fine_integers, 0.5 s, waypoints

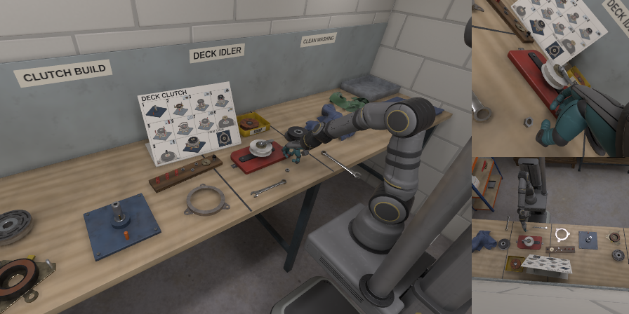R 470 0 56, 0 0 -100, 99 13 0, 13, tips 14 21 90, 15 55 90, 5 37 62. Base. Camera -122 710 735, 65 -46 -61, -55 -83 5
47019,23,5584,20708,23559,3,1276,1364,2071,8962,1465,5536,8997,506,3677,6160,0,0,0

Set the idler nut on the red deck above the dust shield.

46826,-127,2426,20908,23418,-49,1710,1362,1843,9040,1400,6021,9138,503,3599,6215,6,85,-1
